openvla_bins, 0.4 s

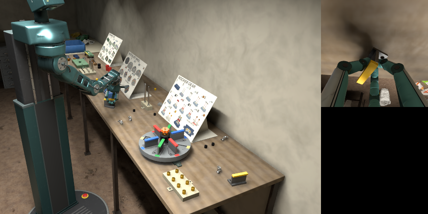R -351 -36 2023, -22 88 43, -7 42 -90, 7, tips 0 -17 152, 7 4 153, -9 5 151. Base. Camera 878, 3 -90 -42

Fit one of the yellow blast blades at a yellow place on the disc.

128 115 122 128 126 129 27 128 141 119 115 120 116 141 121 117 128 128 128
